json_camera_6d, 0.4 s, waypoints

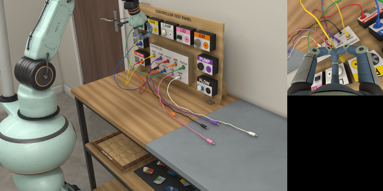R 2 -289 1779, 29 76 57, 43 -64 63, 0, tips 0 1 131, 8 6 131, -8 5 131. Base. Camera 828, -7 -89 -45
{"arm": {"position": [0.002, -0.289, 1.779], "rotation": [-0.852, -0.064, 0.520, 0.435, -0.641, 0.632], "gripper": 0.000, "thumb": [0.000, 0.001, 0.131], "index": [0.008, 0.006, 0.131], "middle": [-0.008, 0.005, 0.131]}, "base": [0.000, 0.000, 0.000]}

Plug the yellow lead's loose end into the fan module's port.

{"arm": {"position": [0.015, -0.298, 1.796], "rotation": [-0.867, -0.044, 0.497, 0.402, -0.651, 0.643], "gripper": 0.005, "thumb": [0.000, 0.013, 0.121], "index": [-0.007, -0.004, 0.118], "middle": [0.008, -0.005, 0.117]}, "base": [0.000, 0.000, 0.000]}
